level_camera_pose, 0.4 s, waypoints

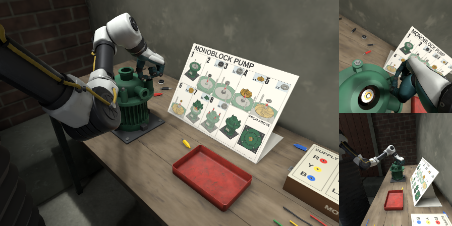R -75 401 793, -9 100 0, 80 7 59, 1, tips 18 34 105, 19 58 107, 7 43 72, -9 40 64, -21 39 57. Base. Camera 592, -1 57 82, 100 1 0
R481600448491600500580507559001t500500500i500500500m500500500r500500500l500500500 B500500500

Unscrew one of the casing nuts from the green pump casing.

R481600449491600500507501600000t500508497i501491496m500500495r500500497l500500497
